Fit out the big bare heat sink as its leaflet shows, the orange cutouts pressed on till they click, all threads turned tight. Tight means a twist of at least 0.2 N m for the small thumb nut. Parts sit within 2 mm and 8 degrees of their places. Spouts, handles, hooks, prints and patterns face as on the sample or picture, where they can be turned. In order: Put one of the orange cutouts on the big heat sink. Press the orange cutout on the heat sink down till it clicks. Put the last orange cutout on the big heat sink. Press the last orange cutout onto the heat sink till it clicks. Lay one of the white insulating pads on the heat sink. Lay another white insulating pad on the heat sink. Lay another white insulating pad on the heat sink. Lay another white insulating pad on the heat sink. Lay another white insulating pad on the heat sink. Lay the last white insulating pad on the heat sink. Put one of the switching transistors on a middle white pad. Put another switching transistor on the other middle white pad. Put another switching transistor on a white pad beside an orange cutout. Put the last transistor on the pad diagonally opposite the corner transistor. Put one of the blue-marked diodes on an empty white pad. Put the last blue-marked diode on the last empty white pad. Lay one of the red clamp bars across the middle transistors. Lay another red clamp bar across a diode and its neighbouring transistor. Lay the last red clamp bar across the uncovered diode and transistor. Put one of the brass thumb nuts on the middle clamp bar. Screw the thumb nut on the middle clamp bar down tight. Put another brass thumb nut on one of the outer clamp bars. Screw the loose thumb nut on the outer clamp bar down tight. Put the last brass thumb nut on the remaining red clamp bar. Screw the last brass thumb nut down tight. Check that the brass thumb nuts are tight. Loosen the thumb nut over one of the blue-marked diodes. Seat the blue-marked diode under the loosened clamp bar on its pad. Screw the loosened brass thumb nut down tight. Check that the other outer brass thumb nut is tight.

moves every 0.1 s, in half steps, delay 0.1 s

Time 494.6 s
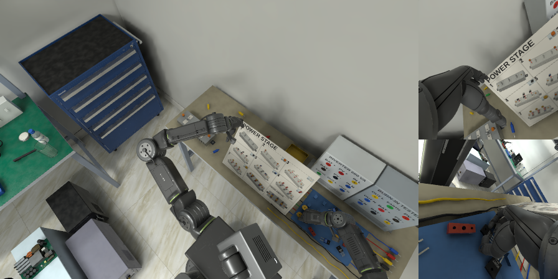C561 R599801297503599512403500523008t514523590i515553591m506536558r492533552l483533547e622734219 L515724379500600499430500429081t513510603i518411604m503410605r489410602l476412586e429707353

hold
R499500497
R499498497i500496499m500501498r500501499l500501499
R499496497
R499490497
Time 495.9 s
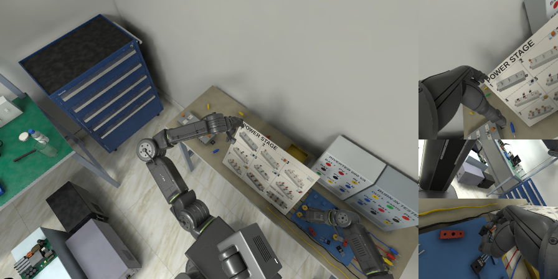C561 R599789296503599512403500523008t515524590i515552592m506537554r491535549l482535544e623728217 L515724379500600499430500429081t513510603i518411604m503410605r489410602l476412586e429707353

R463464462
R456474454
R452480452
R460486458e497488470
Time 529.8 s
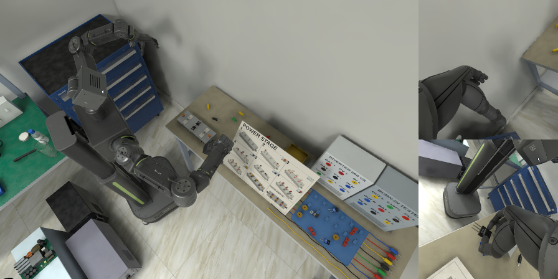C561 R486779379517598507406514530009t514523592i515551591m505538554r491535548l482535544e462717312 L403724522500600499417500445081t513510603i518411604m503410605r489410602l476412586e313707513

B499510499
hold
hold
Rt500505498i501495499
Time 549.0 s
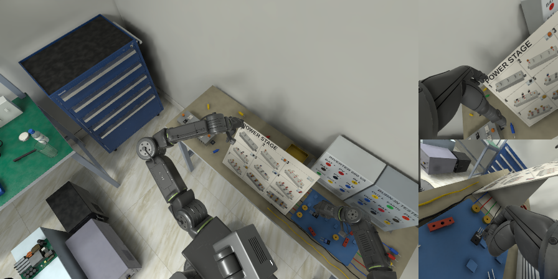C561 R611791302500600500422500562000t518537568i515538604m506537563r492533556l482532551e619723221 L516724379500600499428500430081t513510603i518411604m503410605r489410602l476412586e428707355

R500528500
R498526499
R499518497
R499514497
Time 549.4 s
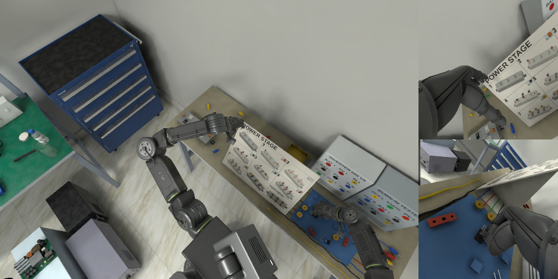C561 R611796302500600500421500562000t518537568i515539604m506537563r492533556l482532551e619725222 L516724379500600499428500430081t513510603i518411604m503410605r489410602l476412586e428707355

R500506496
R502504492e500494500
R506504487i500502501e501496498
R509504485
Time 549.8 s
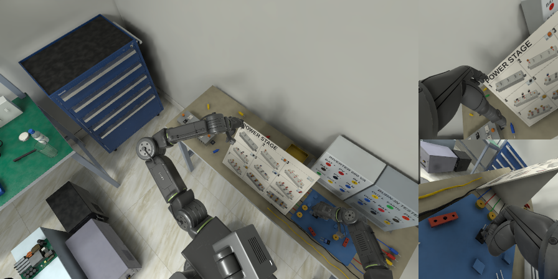C561 R611797302500600500422500562000t518537568i515539604m506537563r492533556l482532551e619726222 L516724379500600499428500430081t513510603i518411604m503410605r489410602l476412586e428707355

R512504484
R513504482
R512504484i499503501
R512504484
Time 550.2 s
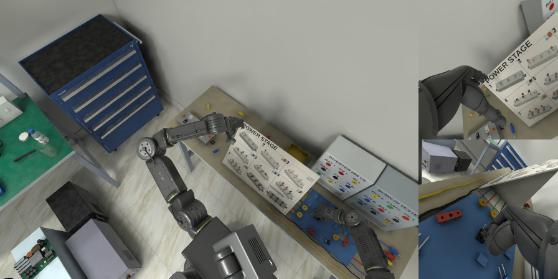C561 R613797300500600500422500562000t518537568i515539604m506537563r492533556l482532551e619726221 L516724379500600499428500430081t513510603i518411604m503410605r489410602l476412586e428707355

R511504485
R510504487
R506500492
R503494495
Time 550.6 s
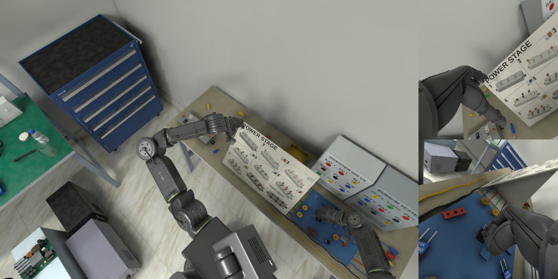C561 R615797298500600500422500562000t518537568i514540605m506537563r492533556l482532551e619726219 L516724379500600499428500430081t513510603i518411604m503410605r489410602l476412586e428707355

R501484498
R499472497
R499464497i500499500
R499462497
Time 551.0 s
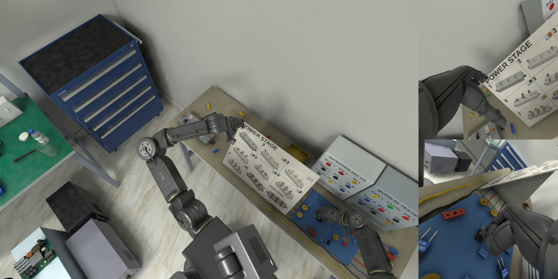C561 R615795298500600500422500562000t518537568i514542605m506537563r492533556l482532551e619725218 L516724379500600499428499430081t513510603i518411604m503410605r489410602l476412586e428707355

R499474497
hold
hold
hold
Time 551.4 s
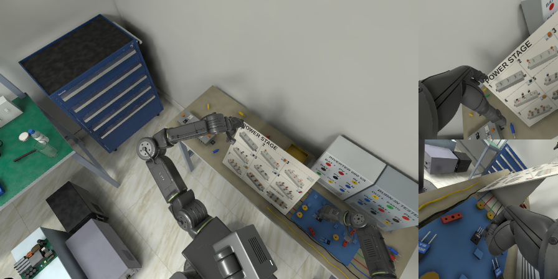C561 R615790298500600500422500562000t518537568i514541605m506537563r492533556l482532551e619723217 L516724379500600499428500430081t513510603i518411604m503410605r489410602l476412586e428707355

R498476499503514499500e500480491
R498454499503526499500
R499434497503538499500
R500432496501538498500
R499450497501528498500
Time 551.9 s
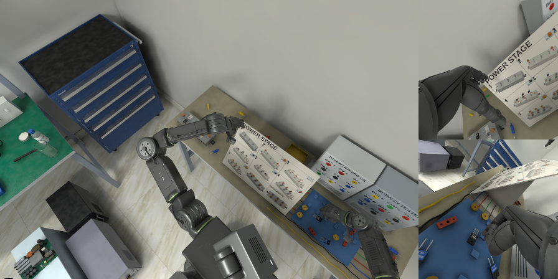C561 R615784298501600501429500571000t518537568i514541605m506537563r492533556l482532551e619719214 L516724379500600499428500430081t513510603i518411604m503410605r489410602l476412586e428707355

hold
hold
hold
hold
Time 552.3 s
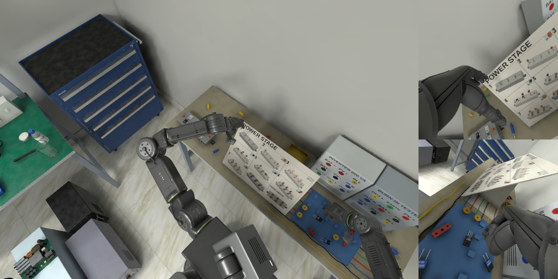C561 R615778298502600501439500579000t518537568i514541605m506537563r492533556l482532551e618715210 L516724379500600499428500430081t513510603i518411604m503410605r489410602l476412586e428707355

hold
Rt499500506i499507502
Rt498494523i498523504
Rt496474535i498534502
Rt496455528i500539497
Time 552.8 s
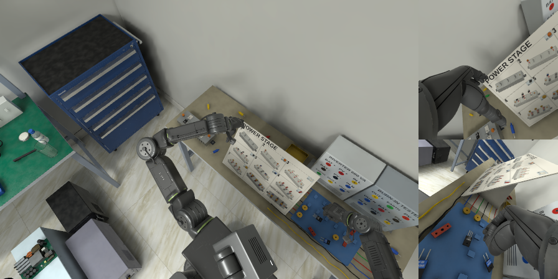C561 R615778298502600501439500579000t517537576i513549607m506537563r492533556l482532551e618715210 L516724379500600500428500430081t513510603i518411604m503410605r489410602l476412586e428707355

Rt497459513
Rt499478501i501516496
Rt499491498i500507498l501500500
hold
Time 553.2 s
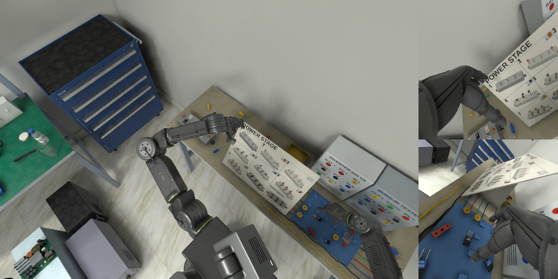C561 R615778298502600501439500579055t513493604i513585605m506537563r492533556l481532551e618715210 L516724379500600499428500430081t513510603i518411604m503410605r489410602l476412586e428707355

hold
R499508497501524498500t500507500i499494501
R499516497502546496500t500510497i499488496
R499522497503562495500t500512493i500489494
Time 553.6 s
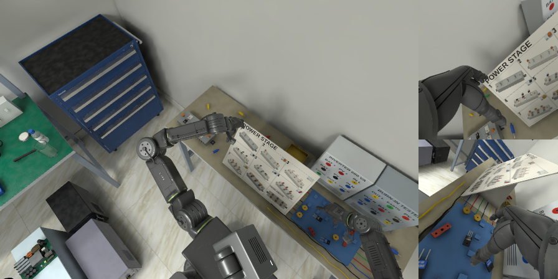C561 R615778298502600501441500580057t512492604i513587605m506537563r492533556l482532551e618715210 L516724379500600499428500430081t513510603i518411604m503410605r489410602l476412586e428707355

R499522497503566495500t500512488i500489487
R499522497503566495500t501511489i501490490e497486488
R496522498502566496500t501511493i501490494e500502491
R496522498502566496500t501510497i501491498e502516492
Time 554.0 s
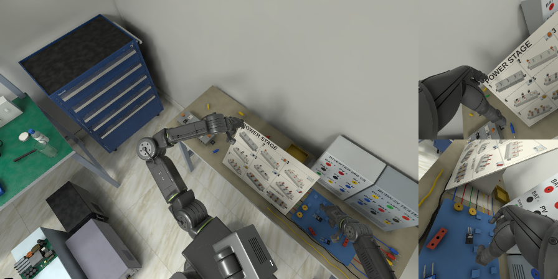C561 R616783297505600500474501597032t513509593i513569593m506537563r492533556l482532551e617711206 L516724379500600500428500430081t513510603i518411604m503410605r489410602l476412586e428707355

R498522499503568495500t499502499i500498499m500500499l500500499e503522503
R500522500501568494500t500503499i501496499m500500497r500500498l500500498
R502522501501568494500t500501500i500498500m499500500r500501500l500501500
R502522501501568494500m500500501
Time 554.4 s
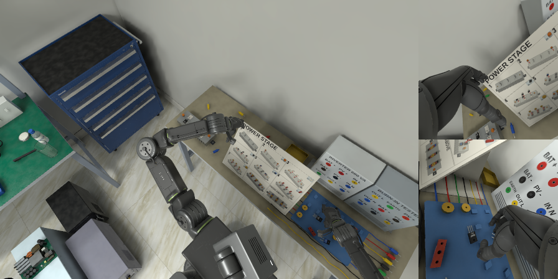C561 R615787297507600498513501599021t513516590i514562591m506537562r492533555l482532550e618715206 L516724379500600499428500430081t513510603i518411604m503410605r489410602l476412586e428707355

R502522501501568494500r500500501l500500501
R500522500501568494500t500502499i500497499m500500499r500500499l500500499
R500522500500564496500t500501500i500499500m500499500r499500500l500499500
R498514499500544496500t500502500i500498500
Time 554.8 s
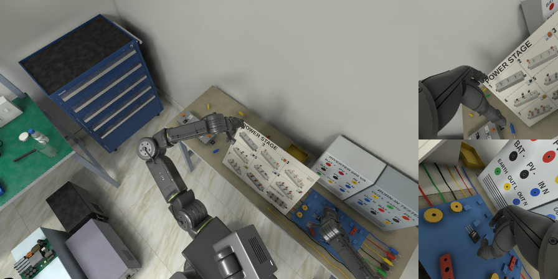C561 R616791297509599494550500587018t514518590i514560591m505537562r492534555l482533550e619720211 L516724379500600499428500430081t513510603i518411604m503410605r489410602l476412586e428707355

R498508499499524497500t501500501i500501501m500500501r500500501
hold
Ri500501500
Rl500501500
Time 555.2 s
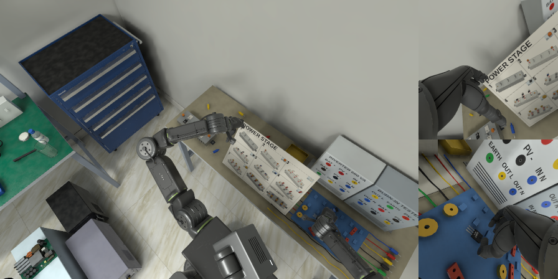C561 R616793298509599492566500575016t514519591i514559592m505536563r492534556l482532550e619722216 L516724379500600499428500430081t513510603i518411604m503410605r489410602l476412586e428707355

R501500498
R501508498e500498504
R499516497e500502509
R499526497
R499532497
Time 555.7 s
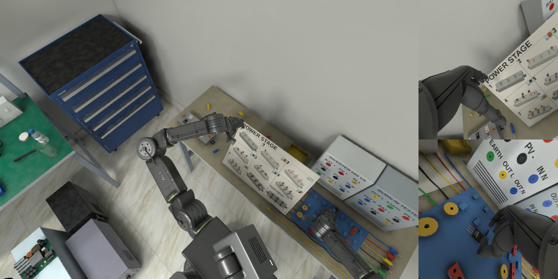C561 R616794297509599492566500575017t514519591i514560591m505537563r492534556l482533550e619722216 L516724379500600499428500430081t513510603i518411604m503410605r489410602l476412586e428707355

R499534497
R499528497
R499520497
R501514498
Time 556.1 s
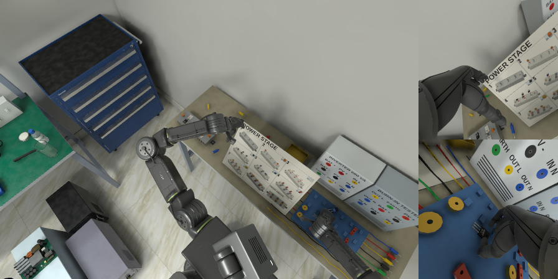C561 R616799297509599492566500575017t514519591i514560591m505537563r492534556l482533550e619725218 L516724379500600499428500430081t513510603i518411604m503410605r489410602l476412586e428707355

hold
R499504497
hold
Rt500505500i500495501
hold
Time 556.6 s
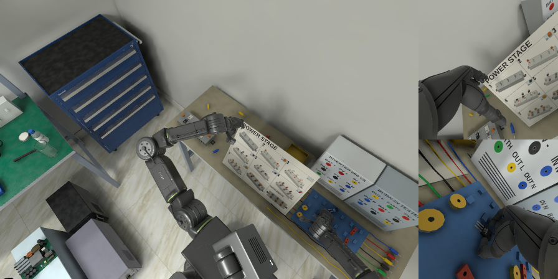C561 R616801297510599492566500575017t514519591i514560591m505537563r492534556l482533550e619726218 L516724379500600499428500430081t513510603i518411604m503410605r489410602l476412586e428707355

hold
Rt500503499i501495500
Ri501495500
Rt500501500i500499500
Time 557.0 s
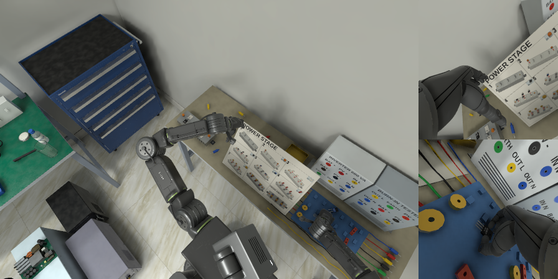C561 R616801297510599492566499575009t515524591i515554591m505537563r492534556l482533550e619726218 L516724379500600499428500430081t513510603i518411604m503410605r489410602l476412586e428707355

Rt500500499i500499499m500500499r500500499l501500499
Rt500502499i500497499m500500497r500500497l501500498
hold
Rt501504499i501496499m500500497l500500498
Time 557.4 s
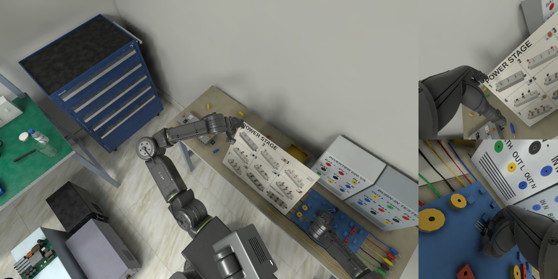C561 R616801297509599492566500575008t514524590i515553591m505537561r492534554l482533549e619726218 L516724379500600499428500430081t513510603i518411604m503410605r489410602l476412586e428707355

Rm500500497r500500498l500500498
Rr500500498l500500498
Rm500500497r500500498l500500498
R501500498r500500498l500500498
R501498498
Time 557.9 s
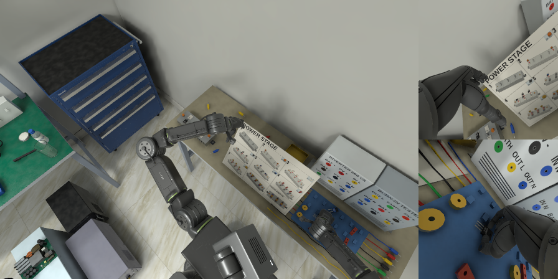C561 R616801297509599492566500575008t515524590i515553591m505537557r492534551l482533546e619726218 L516724379500600499428500430081t513510603i518411604m503410605r489410602l476412586e428707355

R499494497m500501498r500501498l500501499
R499490497
R499484497
R499474497
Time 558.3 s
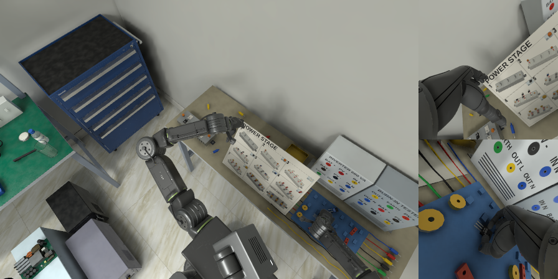C561 R616801297509599492566500575008t515524590i515553591m505538555r492534549l482534545e619725217 L516724379500600499428500430081t513510603i518411604m503410605r489410602l476412586e428707355

R498462499
R498442499e500466491 Le503498499
R497422497e499456484
R492404490e497450479
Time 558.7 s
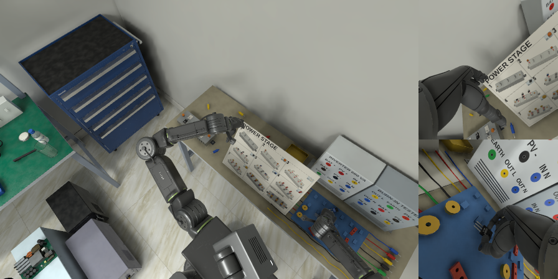C561 R616794297509599492566500575008t515524591i515553591m505538554r492535549l482534545e619723216 L516724379500600499428500430081t513510603i518411604m503410605r489410602l476412586e428707355

R478396477e495450469
R465392466
R455394455499500502500e489444457
R450398450e483436461
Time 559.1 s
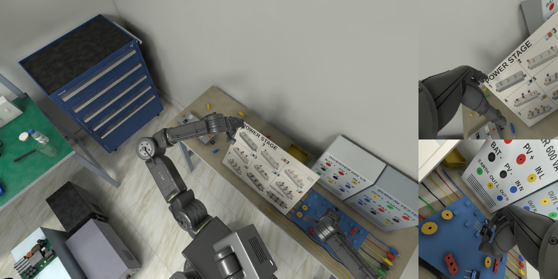C561 R613778294510599492566499575008t515524591i515553591m505538554r492535549l482534545e618714211 L516724379500600499428500430081t513510603i518411604m503410605r489410602l476412586e428706355

R450402450e476420460
R455412455e473418463
R462426463e474432470
R473448472e481456478
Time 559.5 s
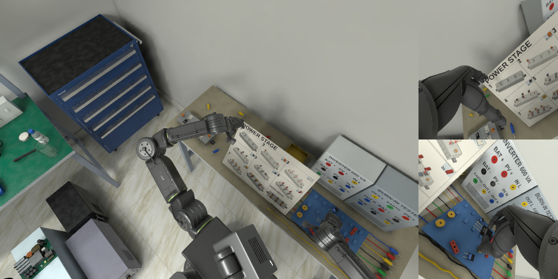C561 R604760286509599493566499575008t515524591i515553591m505538554r492535549l482534545e615702204 L516724379500600499428500430081t513510603i518411604m503410605r489410602l476412586e428707355

hold
R494490493
hold
hold
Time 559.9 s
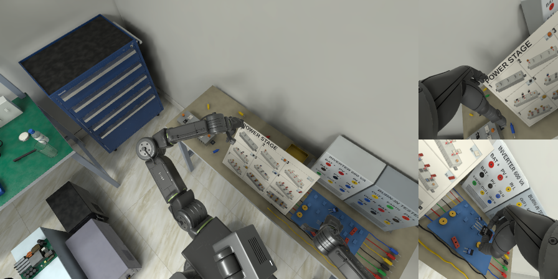C561 R601755283509599492566500575008t515524591i515553591m505538554r492535549l482534545e613697201 L516724379500600499428500430081t513510603i518411604m503410605r489410602l476412586e428707355

hold
B500501500
B500505499
B499510499
B499516498
